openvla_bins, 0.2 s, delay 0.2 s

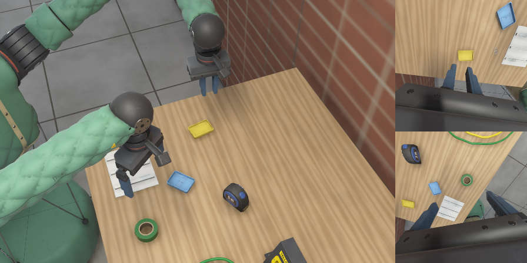R -124 98 1074, 4 64 76, -53 66 -53, 110. L 33 -119 1319, 4 64 77, -97 22 -14, 22. Camera 1126, -4 -64 -76

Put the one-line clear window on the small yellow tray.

128 128 128 128 128 128 255 116 158 123 130 145 151 52
